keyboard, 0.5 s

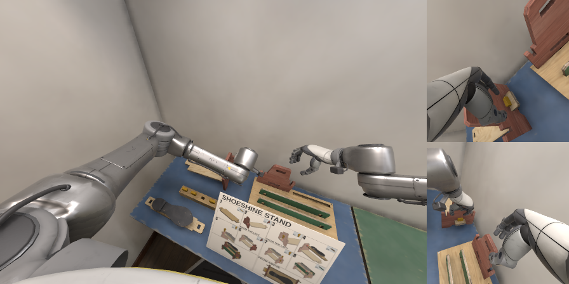R 357 501 351, -16 99 4, -28 -8 96, 42, tips 14 22 134, 24 79 136, 6 80 135, -11 80 131. L 125 654 439, -29 96 0, -40 -12 -91, 25, tips 14 -22 134, 16 -80 135, 7 -47 80, -11 -44 71. Base. Camera 804, 0 71 70, 100 0 0

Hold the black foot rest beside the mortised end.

L> a36 r45 s30 k16 q2 l12 x1
